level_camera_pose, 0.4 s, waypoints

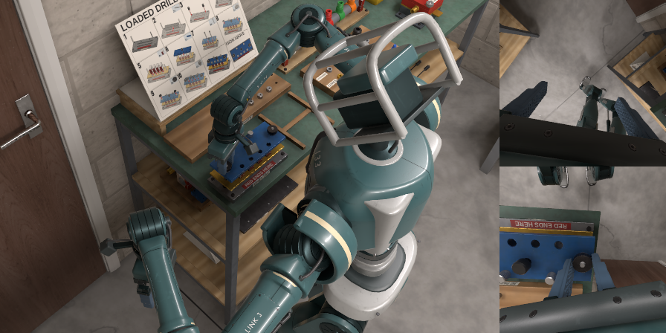R -15 1176 912, 0 100 -1, -45 -1 -89, 30. L -154 1100 544, 0 100 0, 19 0 98, 110. Base. Camera 1286, 3 79 61, 100 -4 0
R496794478500600499455499411030 L462775386500600500519500598110 B500500500

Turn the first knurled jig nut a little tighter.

R496794478500600499403500475000 L461775386499600500520500598110
